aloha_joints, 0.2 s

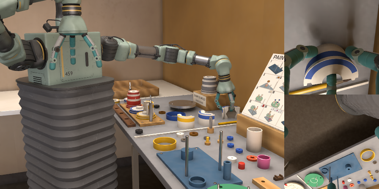R joints 117 42 -78 122 -103 130 130, 342 -170 370, 0 0 -100, 0 100 0, 142, tips 0 -82 147, 71 41 147, -71 41 147. L joints 63 74 -71 57 -124 85 41, 432 718 55, 9 16 -98, 11 98 17, 50, tips 0 33 147, 29 -17 147, -28 -16 147. Torso joints 382. Base. Camera 1171 -740 473, -67 71 -21, 73 68 -2
[1.102, 1.298, -1.241, 0.986, -2.169, 1.491, 0.719, 0.36, 0.000, 0.033, 0.147, 0.029, -0.017, 0.147, -0.028, -0.016, 0.147, 2.047, 0.725, -1.358, 2.126, -1.793, 2.266, 2.264, 1.00, 0.000, -0.082, 0.147, 0.071, 0.041, 0.147, -0.071, 0.041, 0.147, 0.382, 0.000, 0.000, 0.000]

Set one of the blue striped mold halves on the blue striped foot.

[1.105, 1.294, -1.241, 0.981, -2.171, 1.492, 0.716, 0.36, 0.000, 0.033, 0.147, 0.029, -0.017, 0.147, -0.029, -0.017, 0.147, 2.047, 0.725, -1.358, 2.125, -1.793, 2.266, 2.264, 1.00, 0.000, -0.082, 0.147, 0.071, 0.041, 0.147, -0.071, 0.041, 0.147, 0.382, 0.000, 0.000, 0.000]
